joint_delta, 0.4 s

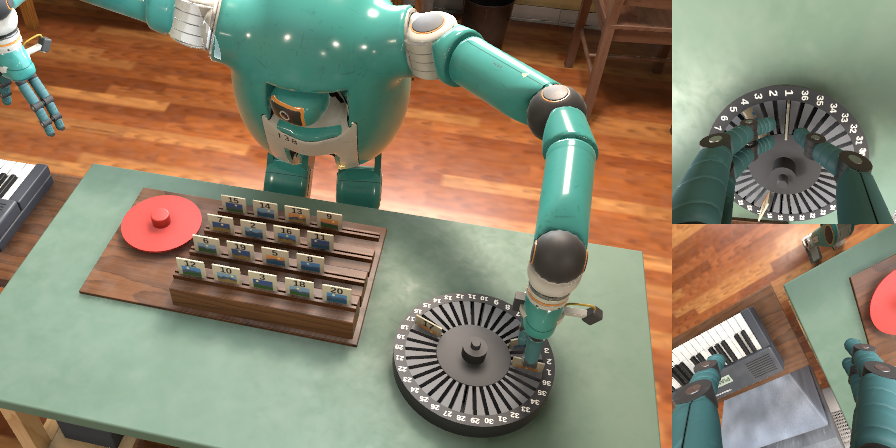R joints -48 83 90 114 -74 105 131, 273 -522 192, 0 0 -100, 48 88 0, 126, tips 0 -75 146, 12 74 147, -12 74 147. L joints 110 70 -87 55 -77 89 0, 614 432 82, -7 3 -100, 99 -14 -7, 19, tips 0 19 146, 12 -17 146, -12 -17 147. Torso joints 390. Base. Camera 1322 217 1039, -70 -9 -71, -14 99 0

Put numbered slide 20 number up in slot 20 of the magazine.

R500501499500500499500500i500500500m500500500 L571512503674518519685501t500500500i500501499m500500500 B500500500
